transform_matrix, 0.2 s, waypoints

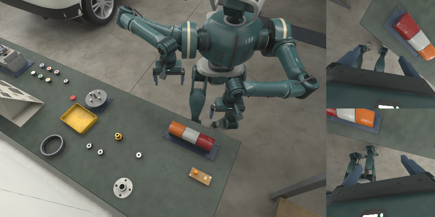R 280 -308 269, 0 0 -100, 0 -100 0, 110. L 413 -52 178, 0 0 -100, 0 -100 0, 110. Base. Camera 883 -273 975, -54 -7 -84, -3 100 -6
right matrix: 1.000 0.001 0.000 0.280 0.001 -1.000 0.000 -0.308 0.000 0.000 -1.000 0.269; gripper: 0.110
left matrix: 1.000 0.001 0.000 0.413 0.001 -1.000 0.001 -0.052 0.000 -0.001 -1.000 0.178; gripper: 0.110
base: 0.000 0.000 0.000

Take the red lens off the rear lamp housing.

left matrix: 1.000 0.001 0.000 0.413 0.001 -1.000 0.000 -0.052 0.000 0.000 -1.000 0.178
base: 0.049 -0.028 -0.057
